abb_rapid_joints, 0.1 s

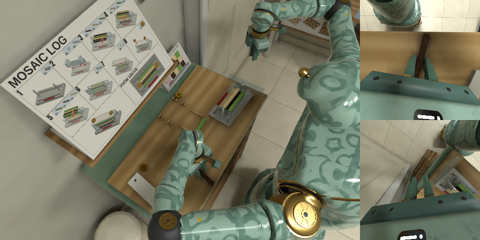R joints 115 70 -90 119 -123 120 -38, 446 -331 142, 0 -1 -100, -72 70 -1, 16. L joints 121 44 -119 123 -104 89 -148, 398 196 38, -20 5 -98, 23 97 0, 21. Torso joints 210. Base. Camera 248 451 972, 32 -38 -87, -84 -54 -7
T_ROB_R: MoveAbsJ [115.1,70.5,-90.3,119.2,-123.5,120.4,-37.7], vmax, fine, tool0;
T_ROB_R: g_MoveTo 16.1;
T_ROB_L: MoveAbsJ [121.1,43.9,-119.0,122.6,-104.0,89.5,-147.7], vmax, fine, tool0;
T_ROB_L: g_MoveTo 21.1;
Set_torso [210.1];
Set_base [0.0,0.0,0.0];

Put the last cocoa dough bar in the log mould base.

T_ROB_L: MoveAbsJ [121.0,44.0,-119.0,122.6,-104.1,89.4,-147.7], vmax, fine, tool0;
T_ROB_L: g_MoveTo 18.1;
Set_base [0.0,-0.1,0.0];
